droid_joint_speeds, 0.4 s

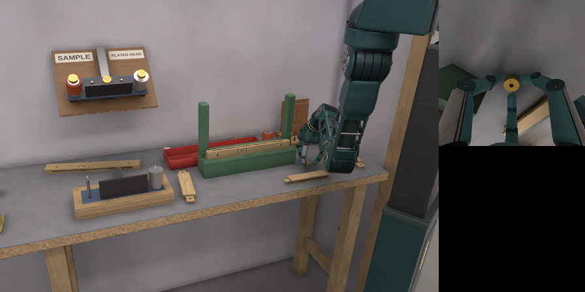R joints 55 9 101 21 -76 149, 345 -311 24, 0 0 -100, -92 38 0, 42, tips 0 -30 153, 25 14 153, -25 15 152. Torso joints 751. Base. Camera -251 1032 745, 56 -71 -42, -78 -63 2

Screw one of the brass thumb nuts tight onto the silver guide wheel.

[0.00, -0.01, -0.06, 0.01, 0.07, -0.03, 0.82, 0.000, 0.023, -0.005, -0.025, -0.014, -0.007, 0.022, -0.013, -0.007, 0.000, 0.000, 0.000, 0.000]
